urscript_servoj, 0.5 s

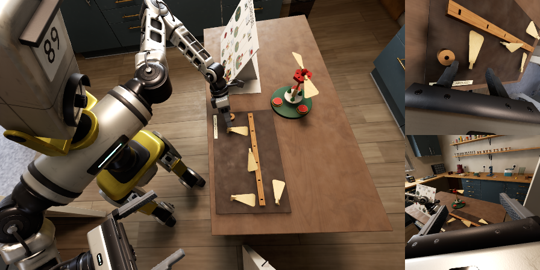R joints 38 32 -15 144 -102 60 -2, 332 -23 412, 32 94 -7, 94 -31 14, 110. L joints 82 137 -123 137 -94 33 33, 188 386 69, 46 -24 -85, 56 -67 49, 58. Torso joints 475. Base. Camera 440 45 793, -37 27 -89, 78 61 -14
servoj([0.6619, 0.5640, -0.2566, 2.5078, -1.7829, 1.0528, -0.0287]) # right
rq_move(0) # right
servoj([1.4369, 2.3929, -2.1388, 2.3860, -1.6487, 0.5791, 0.5679]) # left
rq_move(120) # left
set_torso([0.475])
set_base([0.000, 0.000, 0.0000])

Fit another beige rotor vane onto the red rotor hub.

servoj([0.6631, 0.5637, -0.2562, 2.5078, -1.7822, 1.0535, -0.0278]) # right
servoj([1.4173, 2.2844, -2.2264, 2.3595, -1.7883, 0.4684, 0.6991]) # left
rq_move(210) # left
set_base([0.000, 0.000, 0.0002])
